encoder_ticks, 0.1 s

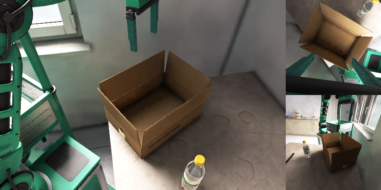R joints -91 20 -7 74 9 86 73, 331 534 427, 4 0 -100, 4 -100 0, 128. Camera 699 -29 859, -37 56 -74, 83 56 0
1017,2272,1971,2886,2153,3031,2874,128

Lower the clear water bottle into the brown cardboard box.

930,2231,1831,2991,2152,2952,2766,128
